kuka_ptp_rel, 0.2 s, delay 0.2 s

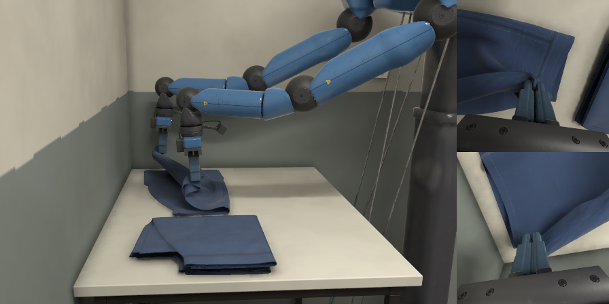R joints 18 54 37 1 -87 -11, 698 -413 102, 7 0 -100, 13 99 0, 4. L joints -27 52 39 1 -95 19, 626 -63 96, -7 1 -100, 13 99 0, 7. Torso joints 676. Base. Camera 795 1225 466, -20 -95 -22, -98 20 1

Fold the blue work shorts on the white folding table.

R: PTP_REL {A1 -0.01, A2 0.00, A3 0.35, A4 0.00, A5 -0.35, A6 0.01}
R: GRIP(1.5)
L: PTP_REL {A1 0.01, A2 -0.12, A3 0.64, A4 0.00, A5 -0.53, A6 0.00}
L: GRIP(5.1)
SET_torso({t1 -1.8})
